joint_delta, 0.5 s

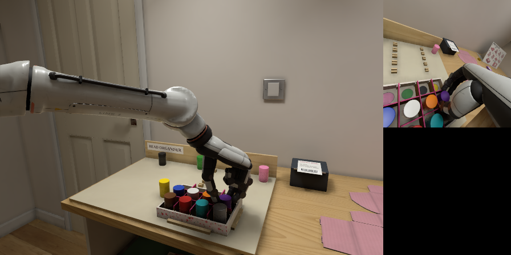R joints 30 -3 105 -26 49 9, 543 -295 78, 0 0 -100, 70 -71 0, 28, tips 21 42 177, 35 91 178, 8 91 178, -14 61 80, -31 59 72. Torso joints 244. Base. Camera -26 -471 410, 88 42 -22, 43 -90 -2

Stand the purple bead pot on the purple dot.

R499500501499500501513t500494500i499508500m500507500r500497509l500498504
